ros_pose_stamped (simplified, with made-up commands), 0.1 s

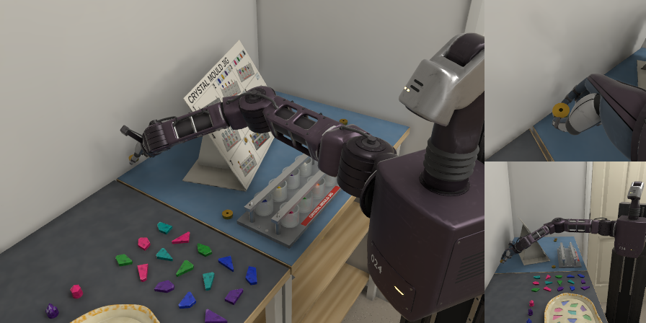R 448 -710 66, 57 -29 -77, -47 -88 -1, 12, tips 13 23 104, 13 58 105, 5 37 54, -8 35 49, -18 34 44. Base. Camera 488 396 759, -25 -78 -57, -94 35 -6
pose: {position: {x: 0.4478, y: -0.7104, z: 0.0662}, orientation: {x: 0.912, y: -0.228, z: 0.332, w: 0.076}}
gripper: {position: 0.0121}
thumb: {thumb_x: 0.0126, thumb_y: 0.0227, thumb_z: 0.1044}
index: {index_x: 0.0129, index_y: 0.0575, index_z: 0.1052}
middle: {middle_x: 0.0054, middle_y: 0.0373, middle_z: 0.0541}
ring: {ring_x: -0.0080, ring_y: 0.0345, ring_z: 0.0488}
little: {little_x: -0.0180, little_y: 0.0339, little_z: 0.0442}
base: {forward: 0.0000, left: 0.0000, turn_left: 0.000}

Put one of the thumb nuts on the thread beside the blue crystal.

pose: {position: {x: 0.4696, y: -0.6767, z: 0.1000}, orientation: {x: 0.923, y: -0.179, z: 0.336, w: 0.061}}
gripper: {position: 0.0000}
thumb: {thumb_x: 0.0136, thumb_y: 0.0302, thumb_z: 0.1024}
index: {index_x: 0.0134, index_y: 0.0504, index_z: 0.1032}
middle: {middle_x: 0.0054, middle_y: 0.0370, middle_z: 0.0552}
ring: {ring_x: -0.0090, ring_y: 0.0355, ring_z: 0.0491}
little: {little_x: -0.0174, little_y: 0.0338, little_z: 0.0447}
